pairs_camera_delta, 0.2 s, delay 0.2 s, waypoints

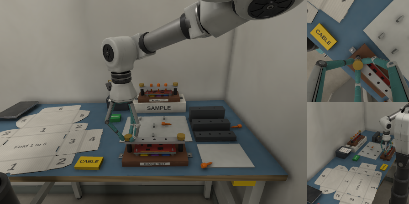R -88 123 601, 3 92 40, 97 -13 22, 21, tips 0 -17 198, 15 9 198, -15 8 198. Base. Camera 435, -4 -91 -41

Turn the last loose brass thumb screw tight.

position x=+1 y=-1 z=+0 rotation rx=+2.2 ry=+54.7 rz=+24.0 grip=-15 thumb thumb_x=+0 thumb_y=+20 thumb_z=-8 index index_x=-26 index_y=-15 index_z=-11 middle middle_x=+24 middle_y=-14 middle_z=-11 | base forward=+0 left=+0 turn_left=+0.0
